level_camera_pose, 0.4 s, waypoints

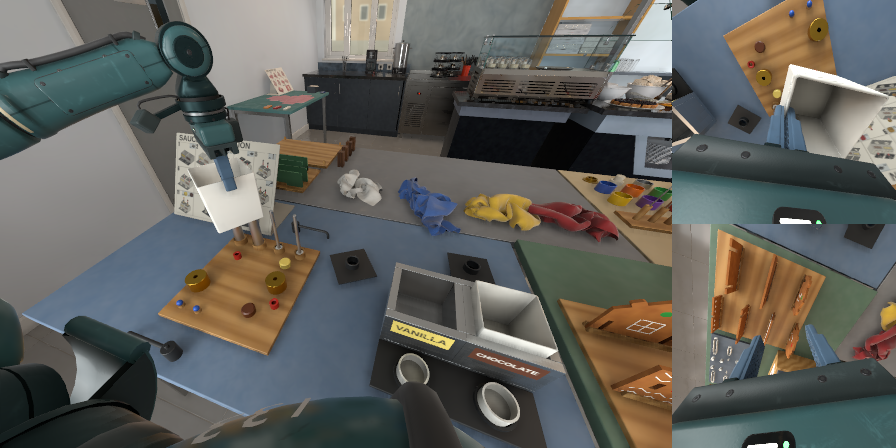R 620 136 163, 0 100 0, -27 0 96, 59. L -213 217 400, 0 100 1, -60 -1 80, 2. Base. Camera 518, 0 63 78, 100 0 0
R655534291500600500473500596059 L447554350500600501440499580002 B500500500

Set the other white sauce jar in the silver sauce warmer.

L482554334501600501471499596000
